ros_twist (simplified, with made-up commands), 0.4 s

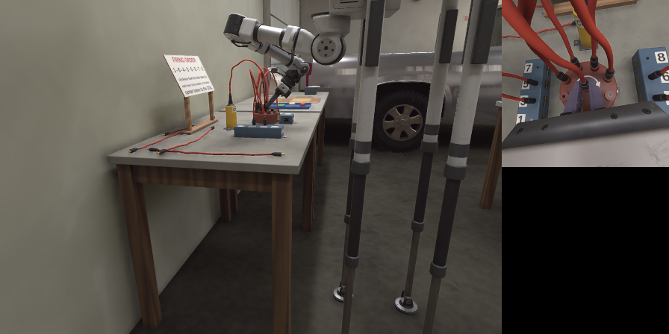R 516 -301 918, 66 9 -74, 15 -99 1, 14. Base. Camera 195 1185 1102, 26 -92 -31, -97 -26 -3

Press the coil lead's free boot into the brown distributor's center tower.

twist: {linear: {x: 0.003, y: -0.001, z: -0.027}, angular: {x: -0.01, y: 0.05, z: 0.00}}
gripper: {position: 0.000}
cmd_vel: {linear: {x: 0.000, y: 0.000}, angular: {z: 0.000}}
